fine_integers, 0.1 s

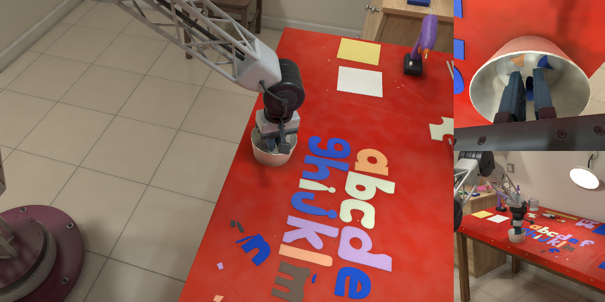R 473 909 798, 0 0 -100, -24 -97 0, 13. Camera 975 512 1507, -57 29 -76, 46 89 0
47302,90910,79756,-31151,3726,-20,1272

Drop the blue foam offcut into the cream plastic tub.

47332,90937,79649,-31130,3723,-31,3370
